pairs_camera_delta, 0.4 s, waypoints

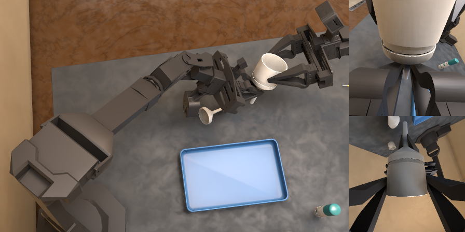R 197 -99 769, -95 26 19, 9 77 -63, 55. L 182 -54 821, 83 22 51, 18 76 -62, 8. Camera 909, 0 -31 -95

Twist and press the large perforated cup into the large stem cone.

R: position x=-1 y=+1 z=+0 rotation rx=+2.7 ry=-8.6 rz=-8.9 grip=-12 | L: position x=-1 y=+0 z=+0 rotation rx=-0.3 ry=-0.1 rz=+0.0 grip=-8
